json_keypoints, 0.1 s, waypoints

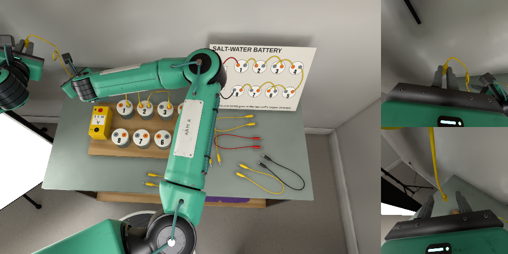R 712 -118 259, 72 29 -63, 38 -93 0, 54. L 706 -70 475, 92 -19 -35, -36 -79 -50, 11. Base. Camera 66 -291 1062, 34 -16 -93, -42 -91 1
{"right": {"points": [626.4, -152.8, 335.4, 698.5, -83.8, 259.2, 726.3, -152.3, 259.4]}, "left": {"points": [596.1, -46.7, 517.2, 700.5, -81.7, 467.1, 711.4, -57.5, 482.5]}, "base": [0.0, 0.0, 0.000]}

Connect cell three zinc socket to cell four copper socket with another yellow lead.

{"right": {"points": [628.8, -151.7, 336.1, 701.0, -82.6, 260.1, 728.9, -151.0, 260.3]}, "left": {"points": [595.8, -45.8, 517.0, 701.8, -77.9, 469.7, 709.2, -62.2, 479.7]}, "base": [0.6, -0.2, 0.001]}
